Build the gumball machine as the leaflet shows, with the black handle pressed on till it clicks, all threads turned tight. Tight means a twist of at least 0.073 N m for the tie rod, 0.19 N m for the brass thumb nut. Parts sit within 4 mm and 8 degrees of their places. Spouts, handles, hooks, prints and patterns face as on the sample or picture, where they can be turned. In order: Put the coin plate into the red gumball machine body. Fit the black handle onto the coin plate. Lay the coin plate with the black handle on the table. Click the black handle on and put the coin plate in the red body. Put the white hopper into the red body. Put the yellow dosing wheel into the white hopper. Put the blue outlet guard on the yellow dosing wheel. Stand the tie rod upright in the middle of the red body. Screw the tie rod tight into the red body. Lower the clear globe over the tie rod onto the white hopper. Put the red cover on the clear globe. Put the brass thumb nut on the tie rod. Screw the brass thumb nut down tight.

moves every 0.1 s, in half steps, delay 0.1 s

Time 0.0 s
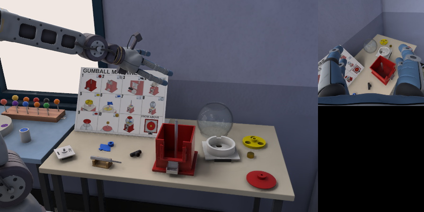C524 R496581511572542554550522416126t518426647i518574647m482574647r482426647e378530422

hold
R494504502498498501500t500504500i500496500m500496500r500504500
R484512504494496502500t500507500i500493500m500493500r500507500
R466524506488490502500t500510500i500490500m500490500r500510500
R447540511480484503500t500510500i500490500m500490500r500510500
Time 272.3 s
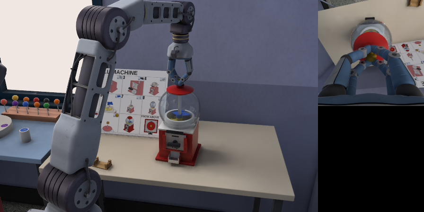C524 R519602534500600500409500541000t519496645i518503645m482504645r482497645e464538457

R500498500500612500500i500461468m500460468
R500498500500612500500
R500496500500612500500r500538469
R500498500500612500500t499527482i500464471m500462471r500536472
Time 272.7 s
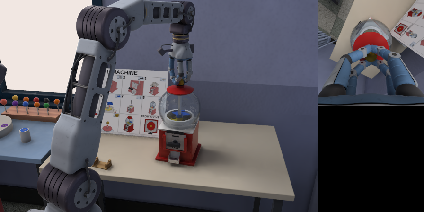C524 R519602534500600500464500593000t519496645i518503645m482504645r482498644e464538457

R500498500500612500500t499522487i500470479m500469479r500529480
R500498500500612500500t499520488i500471481m500470481r500528482
R500498500499612498500t499524485i500467476m500466476r500532477
R500498500499612498500t499523486i500468477m500467477r500531478
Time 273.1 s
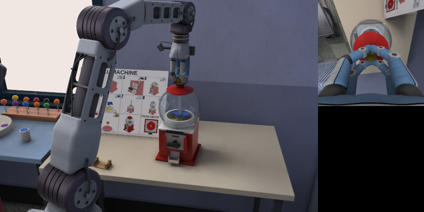C524 R519602534500600500541500591000t519496645i518503645m482504645r482497645e464538458

R500498500500612500500t499521487i500471480m500470480r500528481
R500498500500612500500
R500498500500612500500t499524485i500467476m500466476r500532477
R500498500500612500500t499527482i500464472m500463472r500535473
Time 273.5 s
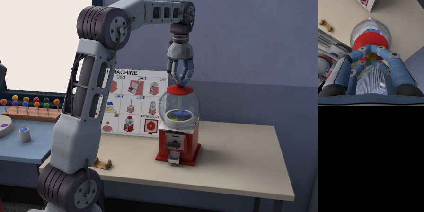C524 R519602534500600500596500527000t519496645i518504645m482504645r482497645e464538458

R500498500500614500500t499522487i500470479m500469479r500529480
R500498500499614498500t499521487i500471480m500470480r500528481
R500498500499612498500t499524485i500467476m500466476r500532477
R500498500500612500500t499527482i500463472m500463472r500535473
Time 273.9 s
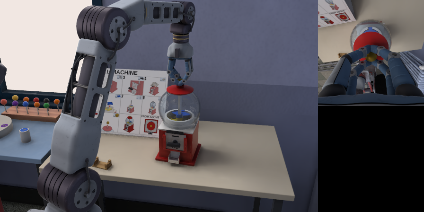C524 R519602534500600500587500450000t519496645i518503645m482504645r482497645e464538457

R500498500500612500500t499522487i500470479m500469479r500529480
R500498500500612500500t499523486i500469478m500468478r500530479
R500498500499612498500t499526483i500465474m500464473r500534475
R500498500500612500500t499521487i500470480m500469480r500528481
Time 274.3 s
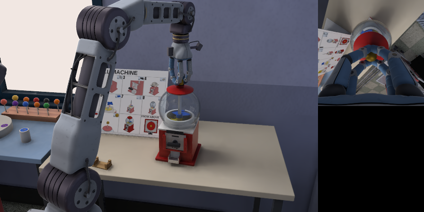C524 R519602534500600500526500403000t519496645i518504645m482504645r482497644e464538457

R500498500500608500500t499523486i500468478m500468478r500530479
R500498500500590500500t499522487i500470479m500469479r500529480
R500498500500566500500t499521487i500470480r500528481
R500498500500538500500
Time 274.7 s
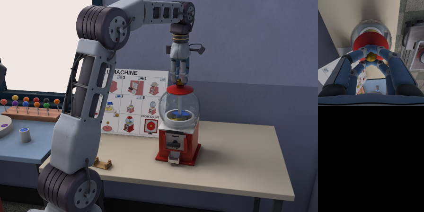C524 R519602534500600500468500405000t519496646i518504645m482504645r482497645e464538457

Rr500529481
hold
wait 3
R500496500
hold
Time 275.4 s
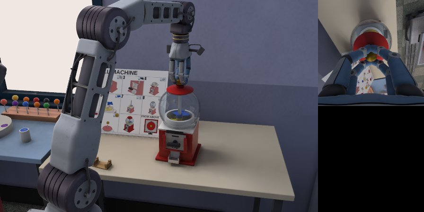C524 R519602534500600500458500409000t519496645i518504645m482504645r482497645e464538457

hold
R500496500500498500500m500470480r500528481
Rt499514492i500479487m500479487r500519488
R500496500500498500500t499498498i500498496m500497496r500501497
R500496500500496500500t499488501i500511501m500511501r500488501
Rt499486502i500514502m500514502r500485502
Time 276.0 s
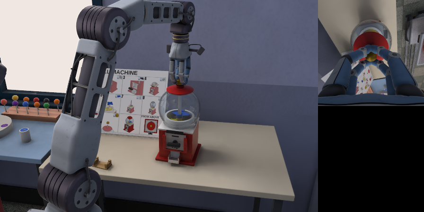C524 R519602534500600500459500409000t519495644i518504644m482504644r482496644e464538457

R500496500500494500500t499486503i500515503m500515503r500485503
R499500498500476500500t500494501i500512502r500489502
R499502498500454500500t500499500i500503500m500502500r500497500
R500500500500424500500t500502500i500499500r500501500
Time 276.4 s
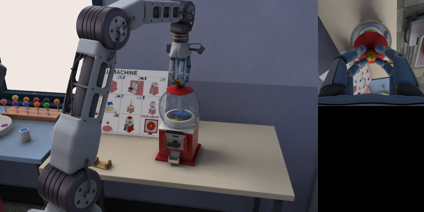C524 R519601534500600500471500404023t518481647i518520647m482519647r482481647e464538457

R500500500500402500500
R500500500500392500500r500502500
R500500500500390500500m500499500
R500500500500388500500
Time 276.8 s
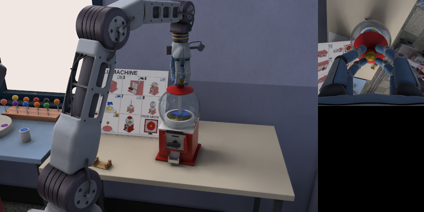C524 R519601534500600500536500407019t518483647i518518647m482518647r482482647e464538457

R500500500500388500500
R500500500498388501500
R500500500498388501500
R500500500501388502500
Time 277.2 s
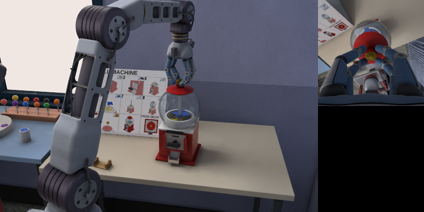C524 R519601534500600500592499460018t518483647i518518647m482517647r482483647e464538457

R500500500501388502500
R500502500500388500500
R500500500500388500500
R500500500500390500500
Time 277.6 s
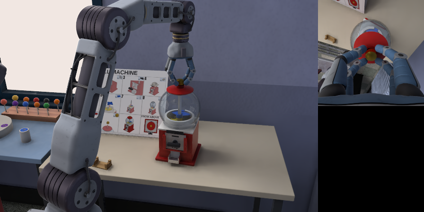C524 R519602534500600500593500537018t518483647i518518647m482517647r482483647e464538457

R500500500500390500500
R500500500500388500500
R500500500500388500500
R500500500498388501500
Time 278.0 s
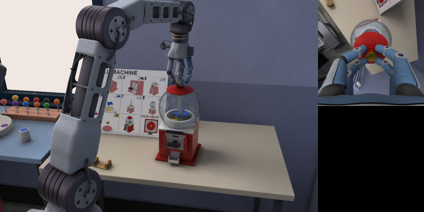C524 R519601534500600500549500587018t518483647i518518647m482517647r482483647e464538457

R500500500498388501500
R500500500501388502500
R500500500501388502500
R500500500500388500500
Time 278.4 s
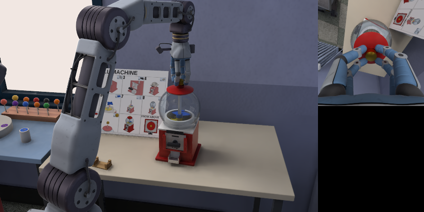C524 R519601534500600500464500593018t518483647i518517647m482517647r482483647e464538457

R500500500500388500500
R500500500500390500500
R500500500500390500500
R500500500500388500500
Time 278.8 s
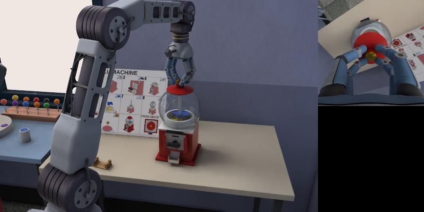C524 R519601534500600500409500541018t518483647i518517647m482517647r482483647e464538457

R500500500500388500500
R500500500500388500500
R500500500500392500500
R500500500500410500500
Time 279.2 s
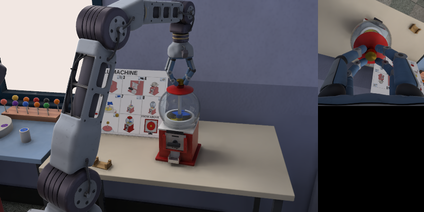C524 R519601534500600500404500474018t518483647i518517647m482517647r482483647e464538457

R500500500500434500500
R500500500500464500500
R500500500500486500500
hold
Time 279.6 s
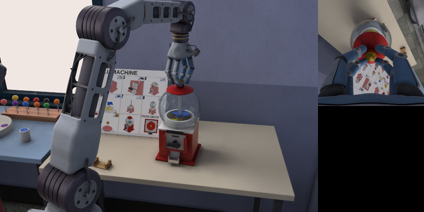C524 R519601534500600500427500431018t518483647i518517647m482517647r482483647e464538457

hold
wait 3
R500502500
hold
hold
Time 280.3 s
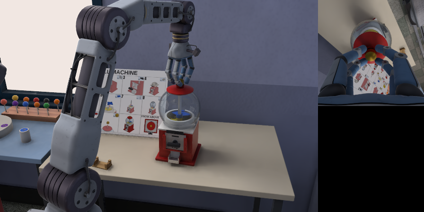C524 R519602534500600500428500431018t518483647i518517647m482517647r482483647e464538457

hold
Rt500504500i500496500m500497500r500504500
R500500500500502500500t500506500i500494500m500495500r500505500
R500500500500504500500t500506500m500495500r500505500
R500500500500508500500t500506500i500494500m500495500r500505500
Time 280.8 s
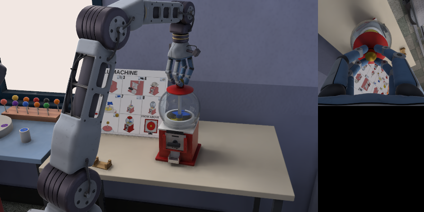C524 R519602534500600500427500432009t518488647i518513647m482514647r482487647e464538457

R500500500500524500500t500506500i500494500m500495500r500505500
R500500500500546500500t500501500i500494500m500495500r500505500
R500500500500574500500t500500499i500494500m500495500r500505500
R500500500500598500500t500503499i500498499m500498499r500502499
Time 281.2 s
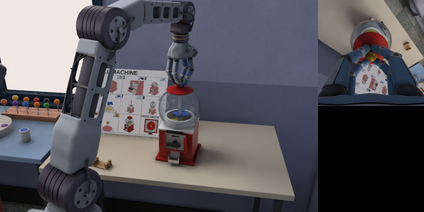C524 R519602534500600500414500449001t518491648i518508647m482510647r482491647e464538457

R500500500500610500500t500516493i500482490m500482491r500518491
R500500500500612500500t500528484i500467476m500467477r500533477
R500500500500612500500t500533477i500457464m500458466r500542466
R500498500500612500500i500458465r500540467
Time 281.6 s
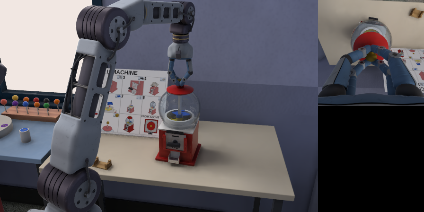C524 R519602534500600500405500532000t519496645i518503645m482504644r482498644e464538457

R500496500500612500500i500461468m500462469r500537470
R500496500500612500500
R500496500500612500500
R500496500500612500500
